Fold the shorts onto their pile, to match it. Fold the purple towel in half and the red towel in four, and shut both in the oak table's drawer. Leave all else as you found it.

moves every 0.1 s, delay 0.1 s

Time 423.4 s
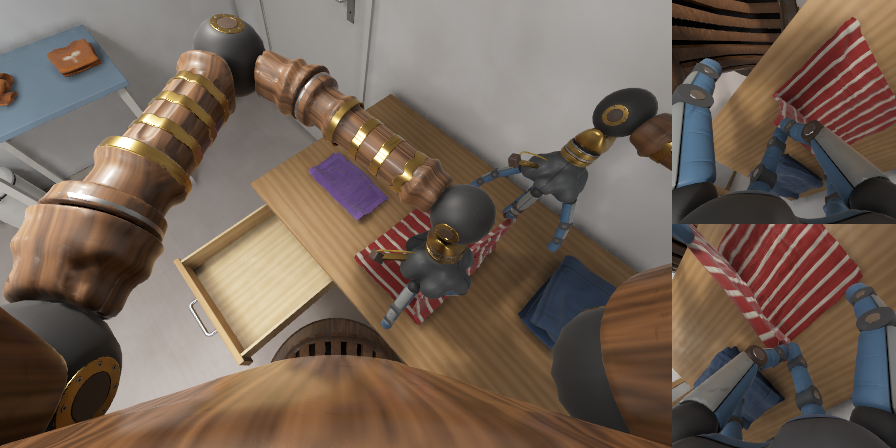C563 R612661338477595481572530562000t500499676i615500677m511506682r384500677e671584256 L549657290509599490436513575000t500505679i616500677m496493683r384500677e460571355 E500563

R491512508500500500500 L489515510498500498500
R490513508 L489516510498500498500
R491513509500500500500 L489516510498500498500e478510501
R491513509 L489517510498500498500e479510500
R490514509499500501500 L489516510498500498500e479512499
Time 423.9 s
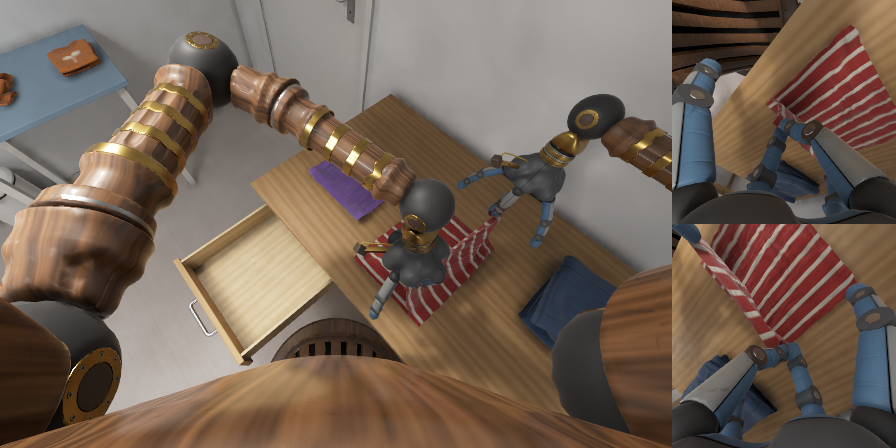C563 R608668343477595480572531562000t500499676i615500677m511506682r384500677e669589263 L544666296512598486436519575000t500505679i616500677m496493683r384500677e447577356 E500563

R490514509 L489515510498500498500e478511499
R491513509 L489515510498500498500e477510499
R491512509 L489515510497500498500e478510498
R490512510500500501500 L489515511497500498500
R490512510e494507515 L489514511498499497500
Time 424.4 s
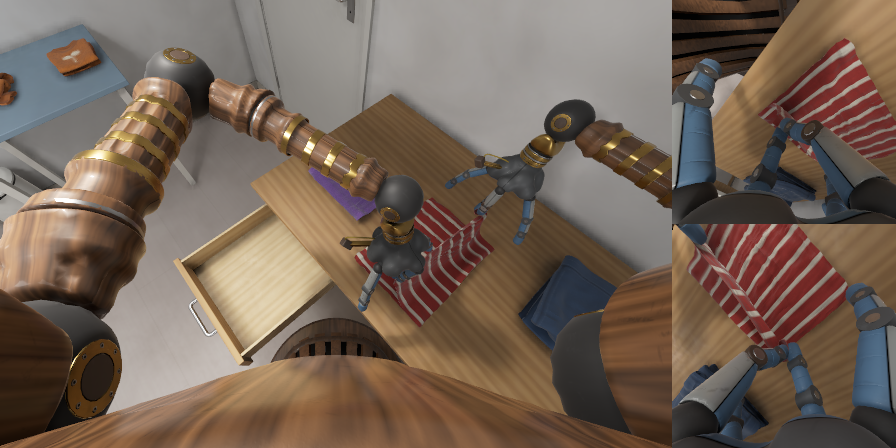C563 R603676348475595479572533562000t500499676i615500677m511506682r384500677e666594270 L539675302516597481437525574000t500505679i616500677m496493683r384500677e435583355 E500563

R491512510 L489514511498499497500
R490512509499500500500 L489513510497500498500
R490512509499500501500 L489513510497500498500
R490512510 L489514511498500497500
R490512510 L489514511498500497500
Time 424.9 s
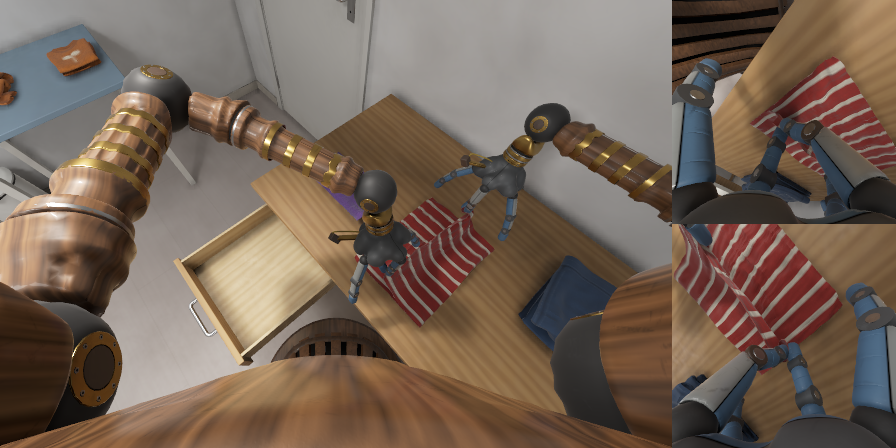C563 R598684354474594477571535561000t500500676i615500677m511506682r384500677e662599277 L533683308521595476438531572000t500505679i616500677m496493683r384500677e423589353 E500563

R490513510500501501500 L489514511497500498500
R489513511 L489514511497500498500
R490513511500500500500 L489514510498500498500e485508494
R491511510499500500500 L490513509498500498500e486505495
R491510508 L491511509498500498500
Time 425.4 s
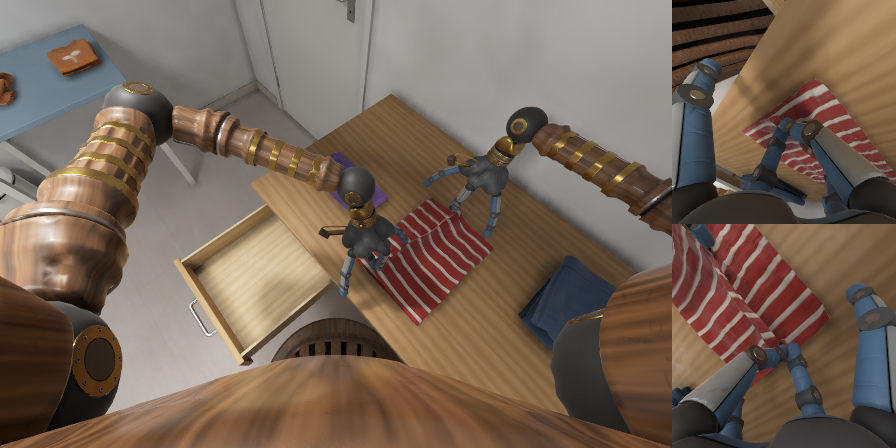C563 R593691360472593476571536560000t500500676i615500677m511506681r384500677e658604284 L528691314524593472440537571000t500505679i616500677m496493683r384500677e413594349 E500563

R493508506 L493508507498500498500
R495505504 L495506504
R497502502 L497503501
R498500500500500501500 L498500499
hold
